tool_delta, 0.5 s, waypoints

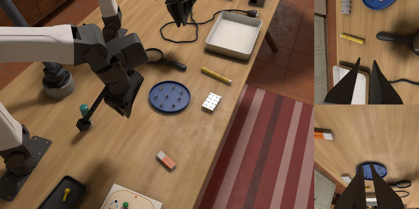R -85 602 467, 26 93 24, -86 11 50, 15. L 84 572 843, 33 82 -47, -67 55 49, 23. Camera 732, 0 77 64, 100 0 0

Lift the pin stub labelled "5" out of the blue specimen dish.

R400522556508512458500 L514462521489516567500
